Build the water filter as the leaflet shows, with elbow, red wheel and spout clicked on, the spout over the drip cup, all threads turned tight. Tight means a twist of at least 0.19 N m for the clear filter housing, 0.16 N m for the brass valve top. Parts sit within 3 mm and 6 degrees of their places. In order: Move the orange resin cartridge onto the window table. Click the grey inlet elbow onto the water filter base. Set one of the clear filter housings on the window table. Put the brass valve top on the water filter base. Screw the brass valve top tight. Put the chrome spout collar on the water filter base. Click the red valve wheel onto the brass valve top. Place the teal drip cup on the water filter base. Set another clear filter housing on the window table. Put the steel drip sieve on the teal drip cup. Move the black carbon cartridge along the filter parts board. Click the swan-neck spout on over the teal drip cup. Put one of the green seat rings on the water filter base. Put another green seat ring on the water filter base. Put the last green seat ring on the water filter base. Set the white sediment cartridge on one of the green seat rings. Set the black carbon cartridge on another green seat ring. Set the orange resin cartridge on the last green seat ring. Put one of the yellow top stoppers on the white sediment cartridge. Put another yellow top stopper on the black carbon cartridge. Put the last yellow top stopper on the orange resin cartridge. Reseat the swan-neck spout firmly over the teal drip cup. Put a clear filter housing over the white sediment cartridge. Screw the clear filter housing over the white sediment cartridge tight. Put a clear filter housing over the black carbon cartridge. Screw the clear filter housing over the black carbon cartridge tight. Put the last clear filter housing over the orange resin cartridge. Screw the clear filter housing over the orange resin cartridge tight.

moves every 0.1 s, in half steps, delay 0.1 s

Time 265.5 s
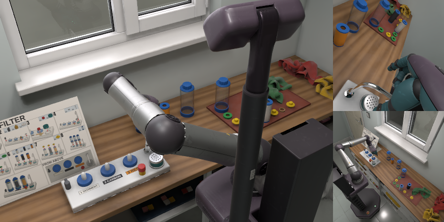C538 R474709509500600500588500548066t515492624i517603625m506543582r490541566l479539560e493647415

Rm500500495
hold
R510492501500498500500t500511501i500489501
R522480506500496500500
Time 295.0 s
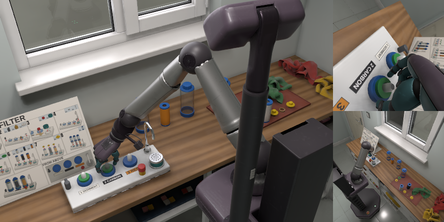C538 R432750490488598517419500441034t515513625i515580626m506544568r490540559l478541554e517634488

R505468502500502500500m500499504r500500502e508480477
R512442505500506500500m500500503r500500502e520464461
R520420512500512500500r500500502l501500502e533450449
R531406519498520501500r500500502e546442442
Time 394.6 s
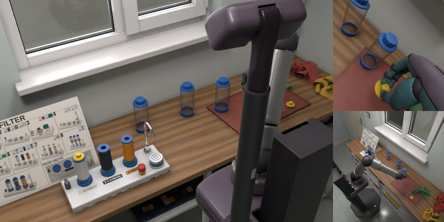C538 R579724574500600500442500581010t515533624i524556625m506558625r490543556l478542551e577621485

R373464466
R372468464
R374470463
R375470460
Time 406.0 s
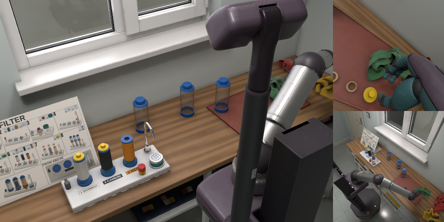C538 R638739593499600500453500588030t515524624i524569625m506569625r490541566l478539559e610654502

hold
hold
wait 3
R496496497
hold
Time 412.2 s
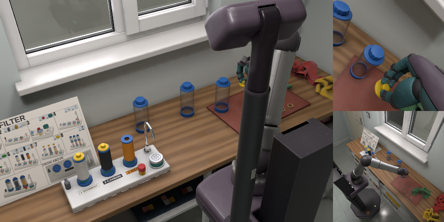C538 R574717580501600500453501588009t515533624i523557625m506558625r489543556l478542551e577620483

R380478453499500503500
R381478452
R382478449
R383478446
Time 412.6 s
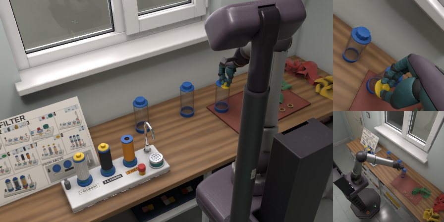C538 R553713573500600499453500588009t515533624i523557625m506558625r489543556l478542551e569615475

R384476444
R384478441
R386478440
R387478437
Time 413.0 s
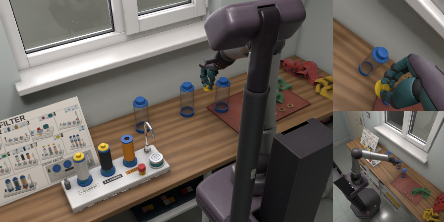C538 R533709563500600499453500588009t515533624i523557625m506558625r489543556l478542551e561612466

R390478435
R391478433
R392476430
R393478427
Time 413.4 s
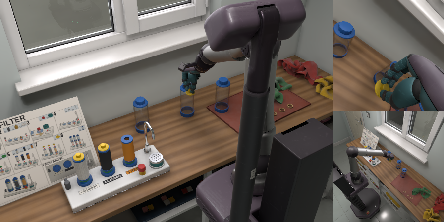C538 R514706552500600499453500588009t515533624i523557625m506558625r489543556l478542551e557610458

R395478426
R395478423
R396478421
R398478420
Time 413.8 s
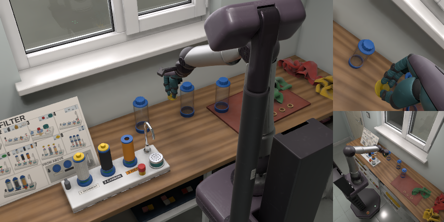C538 R495702540500600499453500588009t515533624i523557625m506558625r489543556l478542551e555609452

R399480417
R399484414
R400492412t499512496r500501500
R401502409
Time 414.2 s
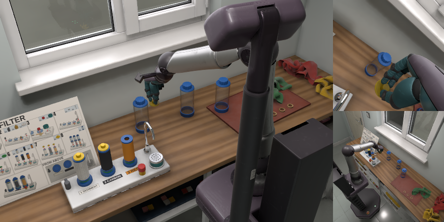C538 R477699525500600499453500588009t515533624i523557625m506558625r489543556l478542551e553609450

R409518411
R418536415
R433550430
R449558446
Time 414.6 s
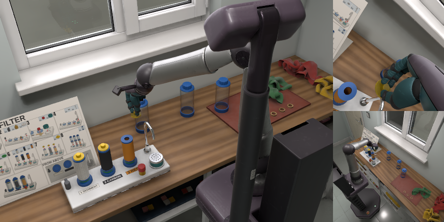C538 R461702510500600499453500588009t514533624i523557625m506559626r490543556l478542551e547610452

R465554462
R479544475
R491530484
R498516492
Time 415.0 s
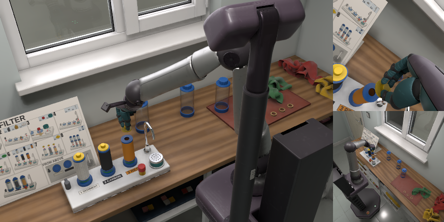C538 R453712502500600499453500588009t514533624i523557625m506559626r490543556l478542551e539612454

Rt501511496
hold
hold
hold
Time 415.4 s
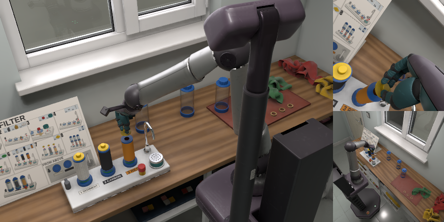C538 R452713501499600499453500588009t514533624i523557625m506558625r490543556l478542551e538612454

hold
hold
R504498500
R505498502
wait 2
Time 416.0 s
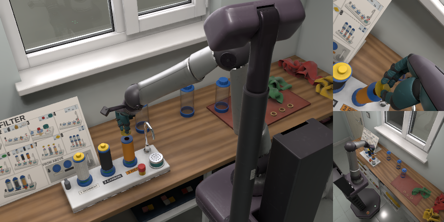C538 R453713502499600499453500588009t514533624i523557625m506558625r490543556l478542551e538612454

hold
R503510498
R503520496
R503528496
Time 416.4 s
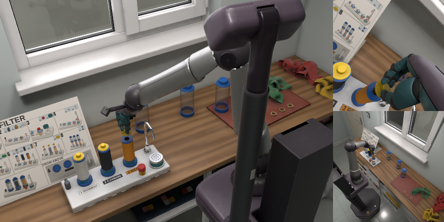C538 R453714502499600499453500588009t514533624i523557625m506558625r490543556l478542551e538612454

R503530496t502511497
R502528499
R503524501
R503514501
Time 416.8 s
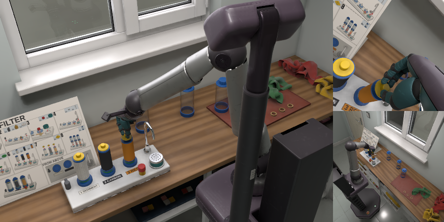C538 R453719501499600499453500588009t515533624i523557625m506558625r490543556l478542551e535613455

hold
hold
hold
Rt500506499i500498499m500497499
Rt500499500i500499500m500499500
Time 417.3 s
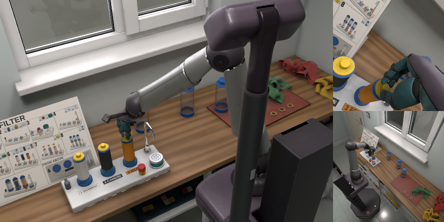C538 R453721501499600499453500588009t515533624i523557625m506558625r490543556l478542551e534613455

Rt500498500i500502500m500502500
Rt500496500i500504500m500504500
Rt500493500i500511500m500510500r500499502l500499501
Rm500509500r500500504l500500503
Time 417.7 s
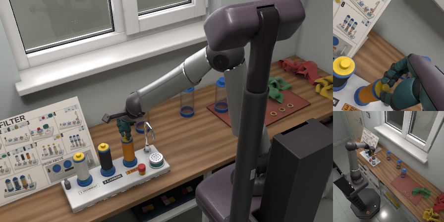C538 R453721501499600499453500588014t514530624i524559625m506560625r490543556l478542551e534614455

Rt501497500m500506500r500499504l500499503
Ri500502500m501501500r501497505l501498506
R503486501t500499500i500502500m501501500r500497504
R503470501500498500500r500499504l500500503
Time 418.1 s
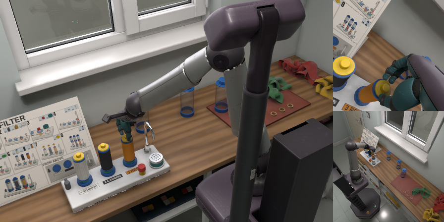C538 R453721501499600499453500588028t515525624i524568625m506569626r490542561l478540555e534614455

R503452505500494500500t500499500r500501503l500500502
R507442512500488500500r500500502
R509444520500478500500r500500502
R510454526500468500500
